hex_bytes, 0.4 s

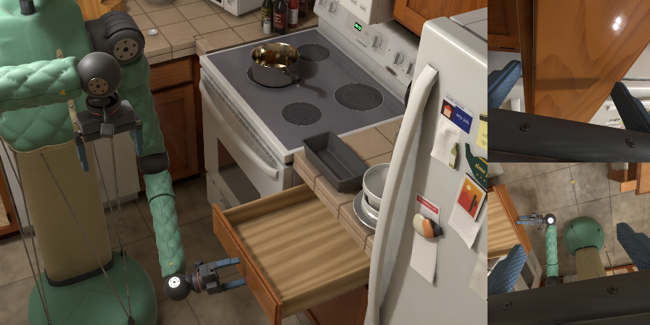R -282 900 1090, 0 100 0, -90 0 -44, 110. L -9 1626 1388, 97 -21 14, -20 -97 -11, 110. Camera 2368, 0 64 77, 100 0 0

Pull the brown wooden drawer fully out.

7EC8197F88008008000007A27AE6EC8037F17E4000
